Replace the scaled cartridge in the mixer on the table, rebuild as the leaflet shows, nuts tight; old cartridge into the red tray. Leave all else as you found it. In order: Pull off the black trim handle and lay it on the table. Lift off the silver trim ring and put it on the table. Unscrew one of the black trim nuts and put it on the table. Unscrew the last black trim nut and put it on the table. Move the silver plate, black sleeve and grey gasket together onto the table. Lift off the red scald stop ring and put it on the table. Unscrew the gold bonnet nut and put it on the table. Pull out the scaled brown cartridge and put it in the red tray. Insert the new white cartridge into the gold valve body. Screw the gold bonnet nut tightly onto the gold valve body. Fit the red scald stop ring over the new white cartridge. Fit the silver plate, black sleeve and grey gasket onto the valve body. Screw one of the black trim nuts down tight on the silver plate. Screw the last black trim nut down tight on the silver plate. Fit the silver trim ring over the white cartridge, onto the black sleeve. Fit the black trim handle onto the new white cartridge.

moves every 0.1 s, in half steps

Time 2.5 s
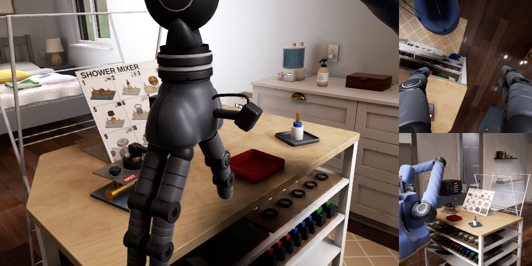C519 R496562344500600500448500414152t500408677i515590678m485590678e549458440

R498502502
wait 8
Rt500501500i500499500m500499500
Rt500509500i500491500m500491500
Rt500512500i500488500m500488500
Rt500511500i500489500m500489500
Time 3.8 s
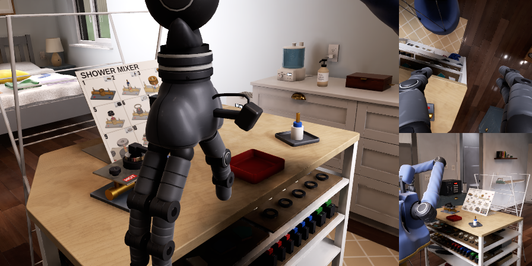C519 R496562344500600500448500414143t500416677i515582679m485582679e549458441

Rt500509499i500490499m500490499
Rt500507500i500489500m500489500
Rt500506500i500489500m500489500
Rt500506500i500489500m500489500
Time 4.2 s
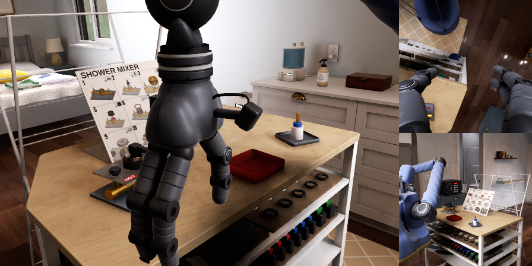C519 R496562344500600500448500414121t500426677i515569678m485569678e549458441

Rt500507500i500489500m500489500
Rt500507500i500489500m500489500
Rt500508500i500496500m500496500
R496504502t500508500i500496500m500496500
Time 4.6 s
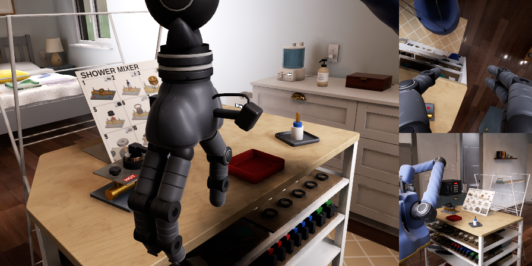C519 R496562344500600500448500414101t500434677i515557678m485557678e549458441

R496506502t500509500
Ri500492500m500492500
Rt500500499i500499500m500499500
Rt500501500i500498500m500498500
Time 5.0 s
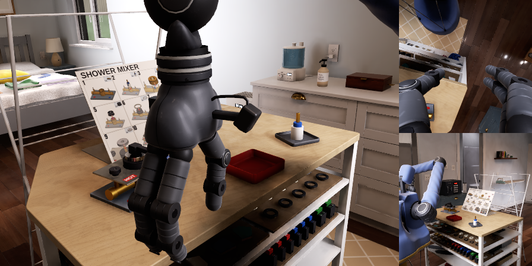C519 R496562344500600500448500414088t500442677i515553678m485553678e549458441

Ri500503500m500503500
R498500500t500502500
R498494500e512478492
R498486502e510468492
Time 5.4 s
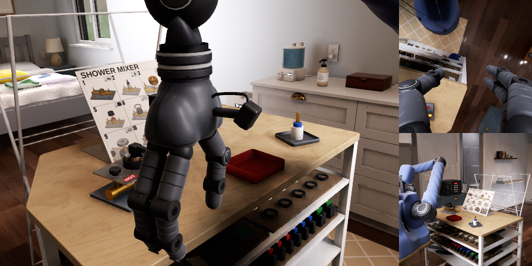C519 R496561344500600500448500414090t500443677i515555678m485555678e549458441

R498476502e510458492
R498468502e510450492
R496460500e512444490
R496452500e514440490
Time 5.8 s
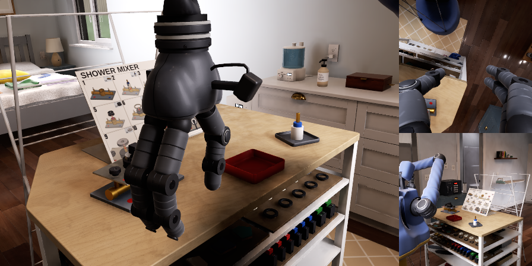C519 R496553344500600500448500414090t500443677i515555678m485555678e549450441

R498450500e514440490
R498454502e514440492
R498458502e512442492
R498460502e512444492
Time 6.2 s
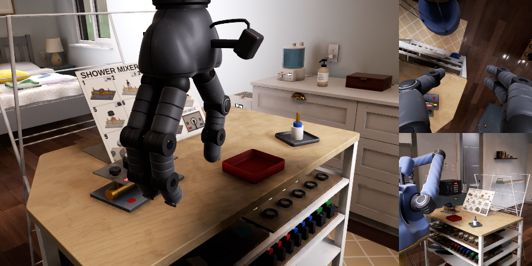C519 R496542345500600500448500414090t500443677i515555678m485555678e550441441

R498464500e510446490
R496462500e512444490
R496462500e512444490
R498462502e512444492
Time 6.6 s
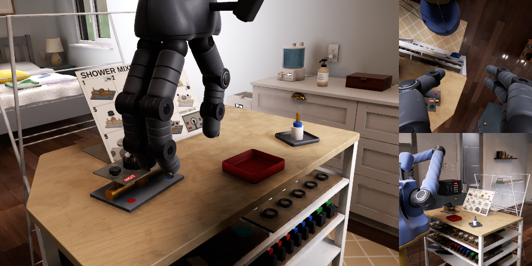C519 R496534344500600500448500414090t500443677i515555678m485555678e550432440

R498464502e510446492
R498462502e510444492
R498458500e512442490
R498460500e512442490
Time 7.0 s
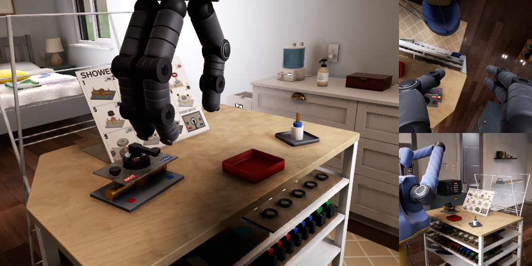C519 R496525344500600500448500414090t500443677i515555678m485555678e550423440

R498462500e510444492
R496462502e510444492
R496460502e512444492
R498462502e512446492
